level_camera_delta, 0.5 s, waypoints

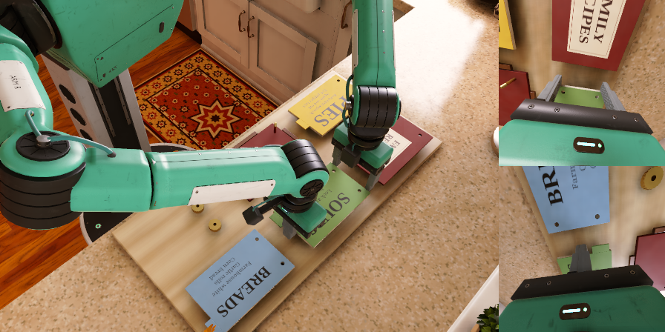R 81 789 403, -1 100 -2, -68 1 73, 0. L 224 789 541, 2 100 1, 69 0 -72, 78. Base. Camera 1751, 0 82 58, 100 0 0

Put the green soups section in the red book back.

R466435543501500499501 L459436535499500501500 B501500500
